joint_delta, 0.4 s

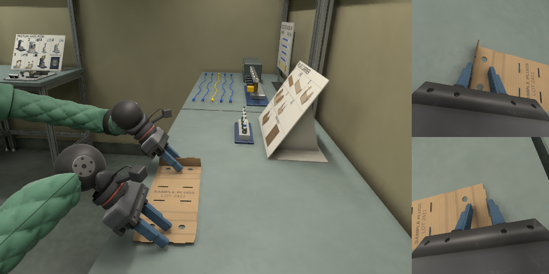R joints 58 33 -48 107 -144 85 45, 895 -120 19, 69 12 -71, 13 -99 -4, 36. L joints 61 41 -54 114 -146 90 64, 855 183 17, 71 4 -71, 13 -99 7, 36. Torso joints 451. Base. Camera 1050 -593 430, -14 92 -38, 99 15 2

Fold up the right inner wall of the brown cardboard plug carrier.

R502490492500488504508501 L500500500499500500500499 B500500500
